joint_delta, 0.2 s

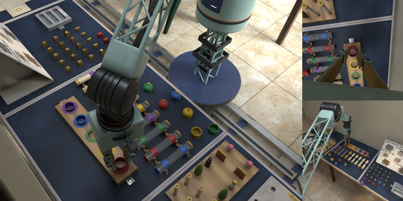R joints -22 68 59 0 54 -53, 982 376 73, 0 0 -100, 96 -26 0, 35. Torso joints 224. Base. Camera 1202 711 896, -43 -43 -79, -75 66 5

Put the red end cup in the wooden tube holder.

R500504498500499500491 B500500500
